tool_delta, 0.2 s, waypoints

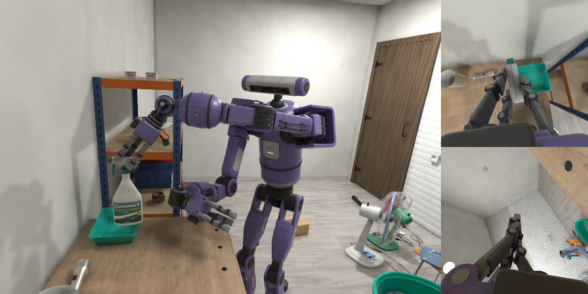R 55 501 829, 84 7 -54, 31 75 58, 0. L -335 309 908, -59 80 -14, -24 -1 97, 24. Camera 1529, 1 26 97, 100 -5 0

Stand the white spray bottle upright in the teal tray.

R499500500 L522533514499501503476
